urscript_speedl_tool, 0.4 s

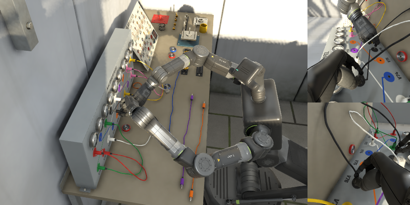R -124 1106 1090, -76 63 16, -16 7 -99, 3, tips 13 34 125, 16 59 125, 6 45 63, -10 43 56, -22 42 51. L -151 992 930, -72 65 25, -21 14 -97, 2, tips 13 -34 124, 16 -59 125, 7 -45 63, -10 -43 56, -22 -42 50. Base. Camera 1182, 0 71 71, 100 0 0

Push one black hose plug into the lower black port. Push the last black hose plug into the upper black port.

speedl(in_tool([0.004, 0.001, -0.003, 0.04, 0.03, 0.02]), a=5) # right
rq_move(254) # right
set_thumb([0.000, 0.000, 0.000]) # right
set_index([0.000, 0.000, 0.000]) # right
set_middle([0.000, 0.000, 0.000]) # right
set_ring([0.000, 0.000, 0.000]) # right
set_little([0.000, 0.000, 0.000]) # right
speedl(in_tool([0.002, -0.002, 0.000, -0.01, 0.00, -0.02]), a=5) # left
rq_move(255) # left
set_thumb([0.000, 0.000, 0.000]) # left
set_index([0.000, 0.000, 0.000]) # left
set_middle([0.000, 0.000, 0.000]) # left
set_ring([0.000, 0.000, 0.000]) # left
set_little([0.000, 0.000, 0.000]) # left
set_base([0.000, 0.000, 0.000])
